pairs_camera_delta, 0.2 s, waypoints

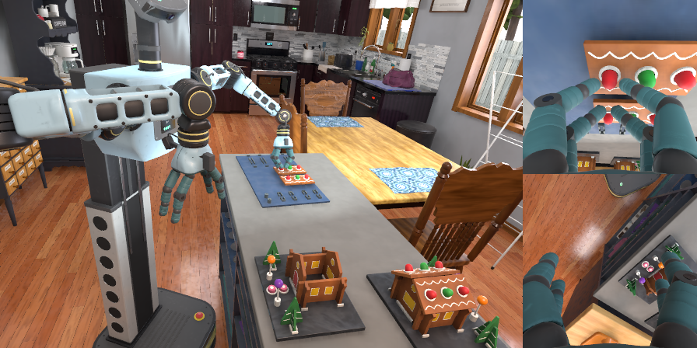R -145 59 692, -8 90 43, 60 -30 74, 112, tips 19 -66 131, 19 66 131, -19 66 131, -19 -66 131. L 99 -40 1478, 0 99 10, 96 -3 29, 20, tips 19 18 130, 19 -19 131, -19 -12 130, -19 9 130. Base. Camera 653, 8 -90 -43

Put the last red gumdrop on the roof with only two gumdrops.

R: position x=+0 y=+0 z=+0 index index_x=+0 index_y=+0 index_z=+0 middle middle_x=+0 middle_y=+0 middle_z=+0 ring ring_x=+0 ring_y=+0 ring_z=+0 | L: position x=+12 y=-16 z=-5 rotation rx=+0.6 ry=+0.2 rz=-1.4 grip=+7 thumb thumb_x=+0 thumb_y=+3 thumb_z=+1 index index_x=+0 index_y=-2 index_z=+0 middle middle_x=+0 middle_y=-8 middle_z=+1 ring ring_x=+0 ring_y=+10 ring_z=+1 | base forward=+0 left=+0 turn_left=+0.0
